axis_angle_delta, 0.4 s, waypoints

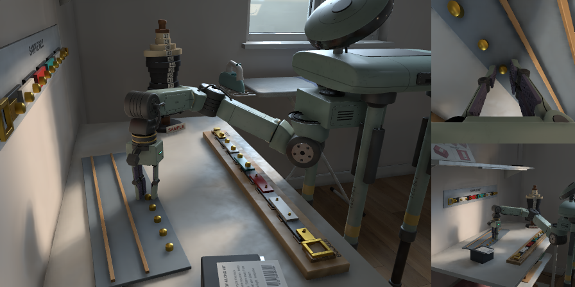R 748 72 31, 0 0 -100, 87 -50 0, 27. Base. Camera 809 947 514, -26 -89 -37, -96 27 2

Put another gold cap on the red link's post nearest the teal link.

position: 0.0 0.1 -0.3; rotation: 0.08 -0.26 -0.96 0.6; gripper: 1.5
base: -0.1 0.0 0.0
